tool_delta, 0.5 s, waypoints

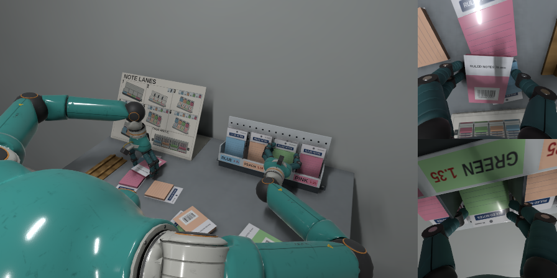R 264 581 814, 41 8 91, -90 -15 42, 69, tips 0 -42 146, 12 45 146, -12 43 147. L -251 664 838, 1 100 -1, -81 1 59, 86, tips 0 52 145, 12 -51 147, -12 -51 147. Base. Camera 690, 0 54 84, 100 1 0

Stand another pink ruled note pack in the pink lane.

R502499500500500500485t500511499i500490499m500491500 L501500501500500499501t500500500i500499500m500500500 B500500500
